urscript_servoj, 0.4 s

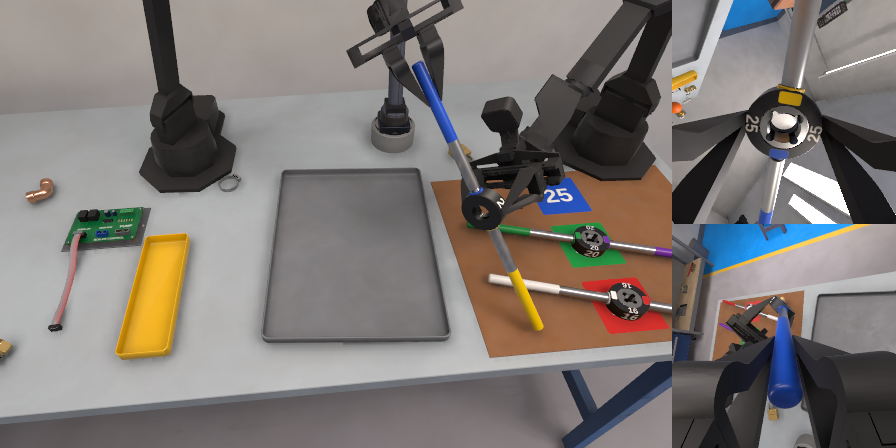R joints 65 12 63 -14 68 -120, 324 -4 323, 44 44 -78, 20 -90 -40, 15. L joints 55 13 126 20 -53 -46, 405 80 189, 78 -63 4, 51 67 55, 59. Camera 839 -132 647, -67 -1 -75, 2 100 -2
servoj([1.1371, 0.2172, 1.1059, -0.2360, 1.1805, -2.0906]) # right
rq_move(195) # right
servoj([0.9534, 0.2265, 2.2020, 0.3460, -0.9309, -0.8042]) # left
rq_move(26) # left

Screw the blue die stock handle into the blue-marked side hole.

servoj([1.1379, 0.2172, 1.1066, -0.2366, 1.1648, -1.2409]) # right
rq_move(234) # right
servoj([0.9535, 0.2264, 2.2020, 0.3456, -0.9309, -0.8021]) # left
rq_move(64) # left
